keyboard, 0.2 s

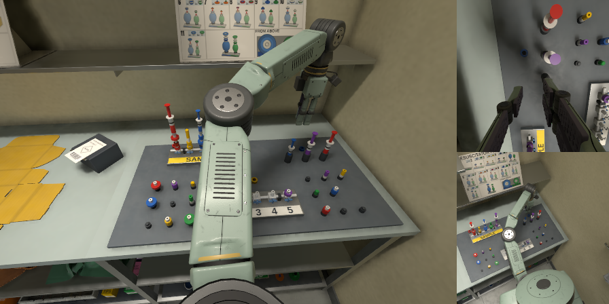R 253 351 567, 0 100 -1, 3 -1 -100, 31. Base. Camera 535, 0 67 74, 100 0 0

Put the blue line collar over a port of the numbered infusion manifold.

> d26 f2 w12
